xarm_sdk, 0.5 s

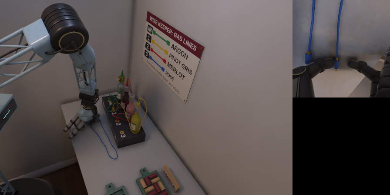R 432 377 7, -14 6 -99, -71 -70 6, 33, tips 0 -30 158, 30 124 158, 0 27 160, -30 123 158. Base. Camera 677 -432 942, 10 76 -64, 99 -3 12
arm.set_servo_cartesian([432.0, 376.9, 6.9, 176.7, 8.2, -46.0])
arm.set_gripper_position(184)
arm.move_thumb(0.0, -29.7, 158.1)
arm.move_index(30.3, 123.8, 157.9)
arm.move_middle(0.0, 26.5, 159.9)
arm.move_ring(-30.3, 123.4, 158.2)
base.move(0.0, 0.0, 0.0)

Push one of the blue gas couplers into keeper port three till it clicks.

arm.set_servo_cartesian([432.4, 378.2, 1.7, 176.7, 8.2, -46.0])
arm.set_gripper_position(49)
arm.move_thumb(0.0, -16.7, 153.3)
arm.move_index(30.3, 118.1, 162.6)
arm.move_middle(0.0, 10.3, 152.7)
arm.move_ring(-30.3, 117.8, 163.0)
base.move(-0.1, 0.0, 0.0)
